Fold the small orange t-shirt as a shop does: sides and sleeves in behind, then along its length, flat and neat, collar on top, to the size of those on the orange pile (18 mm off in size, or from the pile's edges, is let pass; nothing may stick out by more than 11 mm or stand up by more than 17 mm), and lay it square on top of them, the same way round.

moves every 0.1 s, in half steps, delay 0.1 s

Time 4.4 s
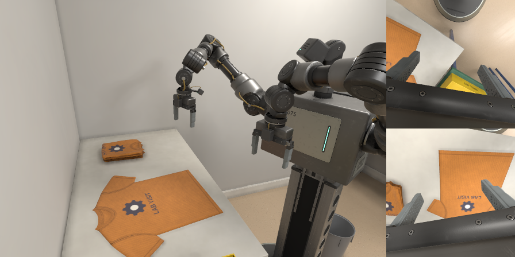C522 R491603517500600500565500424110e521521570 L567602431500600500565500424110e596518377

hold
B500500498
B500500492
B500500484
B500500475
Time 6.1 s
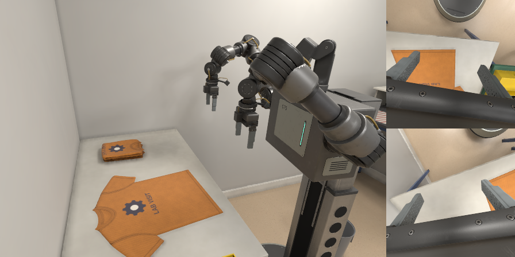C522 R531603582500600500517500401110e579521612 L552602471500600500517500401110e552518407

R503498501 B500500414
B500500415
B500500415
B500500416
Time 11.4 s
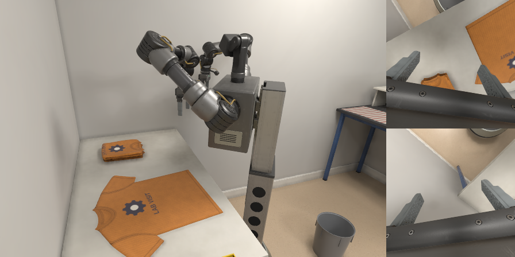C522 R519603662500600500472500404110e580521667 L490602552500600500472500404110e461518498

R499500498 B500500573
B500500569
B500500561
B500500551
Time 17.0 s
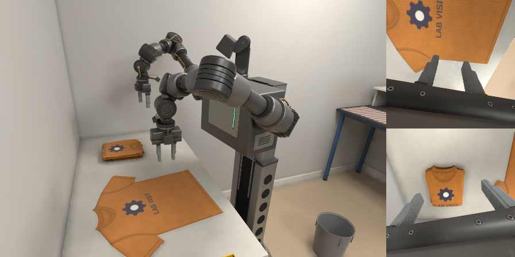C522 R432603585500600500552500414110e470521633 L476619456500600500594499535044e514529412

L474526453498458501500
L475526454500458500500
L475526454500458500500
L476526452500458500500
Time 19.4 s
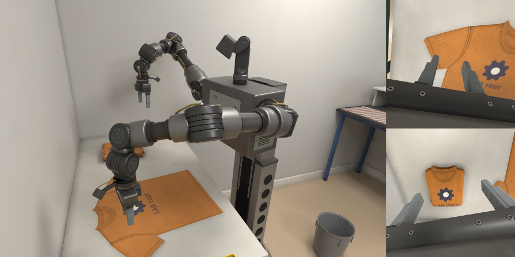C522 R432603585500600500552500414110e470521633 L449646407500600500449500586044e508558403

L488514475500458500500
L488512479500458500500
L490512482500460500500
L493506488498474501500
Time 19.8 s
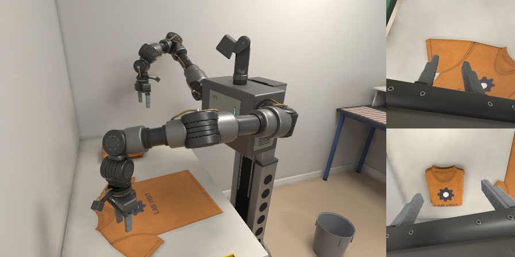C522 R432603585500600500552500414110e470521633 L446649402500600501426500567044e506563405

hold
hold
L500500500500500500500
hold
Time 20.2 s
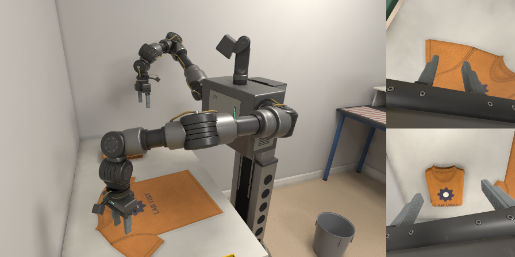C522 R432603585500600500552500414110e470521633 L445650401500600500421500561044e505564405

hold
hold
Re495506503
Re489520509
Re483530514
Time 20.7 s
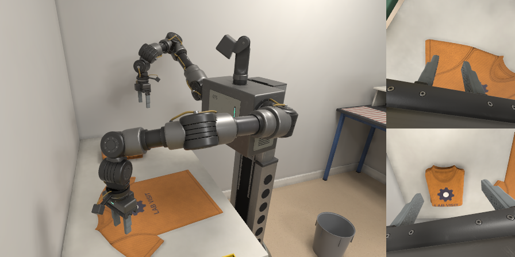C522 R432603585500600500552500414110e470522633 L445650401500600500421500561044e505564405

R501512502495498498460
R503538501481494494460e501558543
R509564495468488492460e510578556
R511576483462484493460e512582555
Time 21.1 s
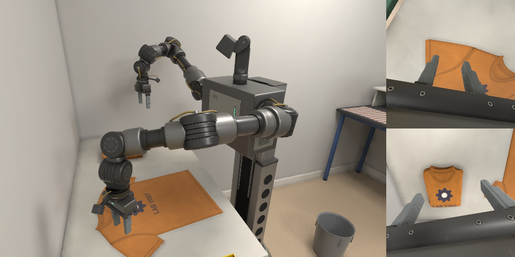C522 R433606585502600495553495415100e468529638 L445650401500600500421500561044e505564405

R516574466463480495460e502588545
R518568449465478494472
R519564435466476496500
R519558426469474497500
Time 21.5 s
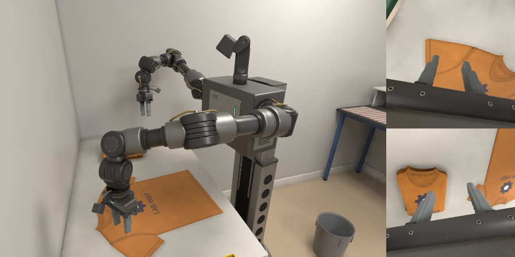C522 R435620579508595471562473427053e468547648 L445650401500600500421500561044e505564405

R521550422470472499500
R522540424472474499500e461626492
R521534422475474500500e453662478
R523528414475472500500e451658461
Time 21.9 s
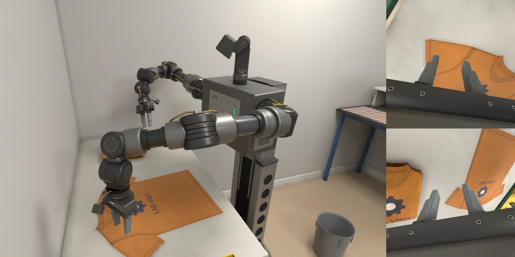C522 R439630565516587454573458446043e462567649 L445650401500600500421500561044e505564405

R526524410476470502500e453626448
R532520405475466505500
R536514403476466506500
R538508404476466506500
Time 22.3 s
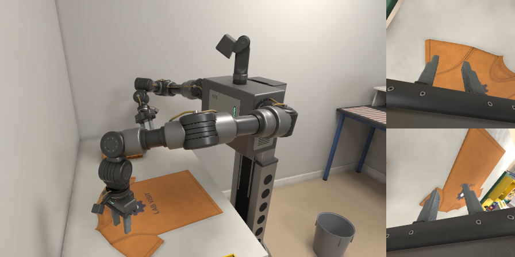C522 R444636547526579445583452470043e452594639 L445650401500600500421500561044e505564405

R540504407478464505500
R543500408479464507500
R545496411480464509500
R551492415481464511500 L502500499
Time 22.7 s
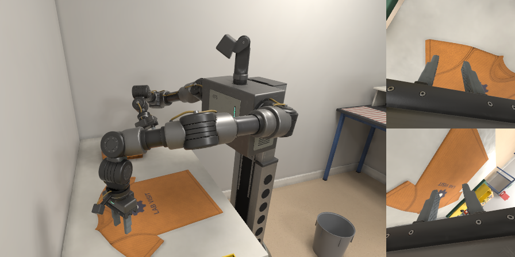C522 R452637529537572441588453498043e444609623 L445650401500600500421500561044e505564405

R552490421482464512500
R554490424482464512500
R554488429484464513500
R555488433484464513500e470504412
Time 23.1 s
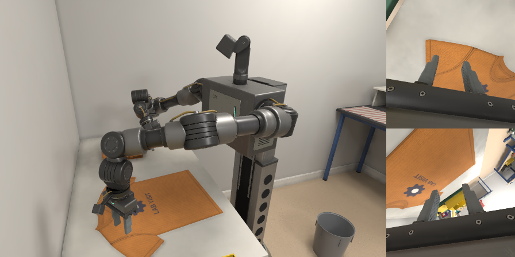C522 R462635513546567442589462526043e437617605 L445650401500600500421500561044e505564405

R557486437485464515500e471496413
R559488445485464515500e476494415
R559488449488464516500e479492411
R559490454489464517500e481486412
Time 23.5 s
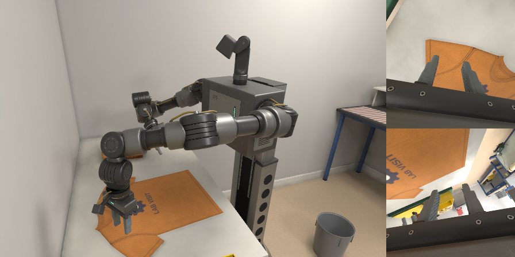C522 R473633500553567448582474551043e431617587 L445650401500600500421500561044e505564405

R559490458489464517500e484480413
R558492464489464517500e487474418
R558494468490464519500e484460425
R556496474490464519500e482446430
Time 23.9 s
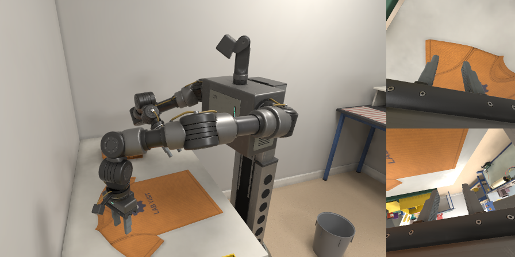C522 R484631492557570457569488571043e428614570 L445650401500600500421500561044e505564405

R554498477491464521500e483436432
R551502481493464520500e487432434
R549504485494464522500e492428431
R547506490494466522500e496424434
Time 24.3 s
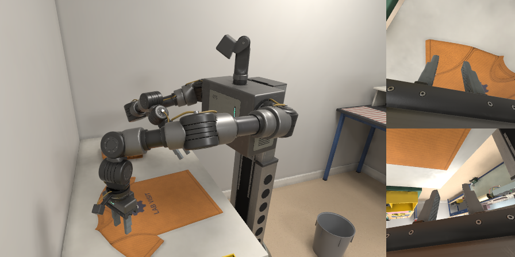C522 R495631487556575466550501586043e425602556 L445650401500600500421500561044e505564405

R545508494494466522500e503422430
R539512497495466523500e506418433
R534514500495466523500e514432431
R529516502497466524500e521446431
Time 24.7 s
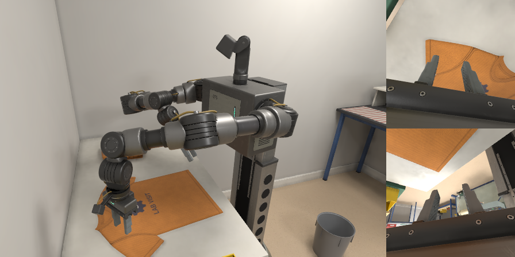C522 R504633485551583476528511596043e425587542 L445650401500600500421500561044e505564405

R527518503497466524500e525442429
R522520506498466526500e530440431
R518520508498466526500e532444434
R512520509498468526500e535442440
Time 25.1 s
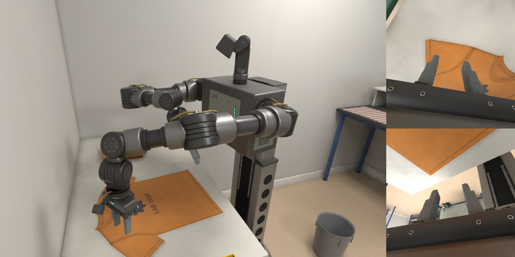C522 R509637486541590485503515599043e430575529 L445650401500600500421500561044e505564405

R507522512500468525500e543448442
R502524512501468527500e543452442
R498524513501468527500e547450444
R491522512502468529500e548448446
